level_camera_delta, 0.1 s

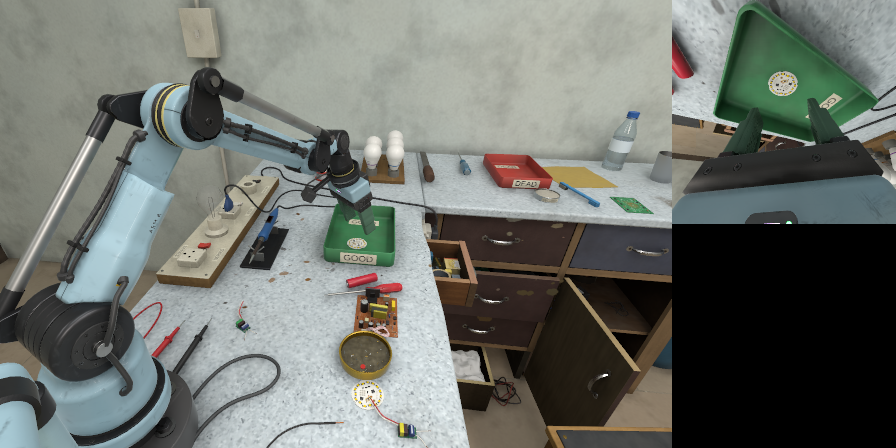R 54 421 722, 27 94 19, -57 0 82, 64. Camera 490, 0 51 86, 100 0 0

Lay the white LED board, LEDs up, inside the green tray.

R490459486
